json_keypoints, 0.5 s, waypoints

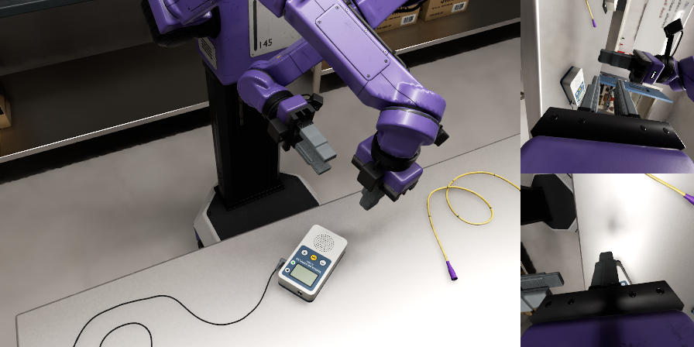R 557 -80 94, -13 -1 -99, 98 18 -13, 0. L 464 -118 125, 98 10 -19, 19 4 98, 28. Camera 902 -469 691, -60 31 -74, 46 89 -1
{"right": {"points": [572.3, -78.5, 212.6, 547.3, -82.1, 94.9, 566.8, -78.5, 92.3]}, "left": {"points": [346.4, -130.6, 148.1, 468.1, -117.1, 148.5, 459.0, -119.2, 101.5]}}

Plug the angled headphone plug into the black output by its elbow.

{"right": {"points": [563.3, -171.9, 189.7, 513.9, -198.1, 69.5, 613.7, -145.6, 69.9]}, "left": {"points": [346.3, -130.6, 148.1, 468.0, -117.1, 148.5, 458.9, -119.2, 101.5]}}
